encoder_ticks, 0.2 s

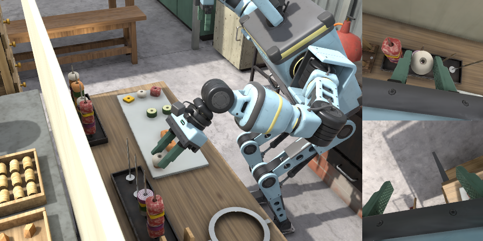R joints 152 53 -75 122 -55 110 -102, 363 -231 237, 0 0 -100, 0 100 0, 110. L joints 140 67 -84 76 -105 68 23, 670 561 217, 69 15 -71, 22 -98 1, 37. Torso joints 279. Base. Camera 771 1260 848, -17 -79 -59, -98 20 2
3781,2655,1190,3440,1425,3301,883,110,3637,2809,1091,2909,850,2821,2304,37,279,0,0,2048

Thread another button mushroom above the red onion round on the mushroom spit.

3781,2655,1190,3440,1425,3301,883,110,3637,2808,1091,2908,849,2821,2304,36,279,0,0,2048
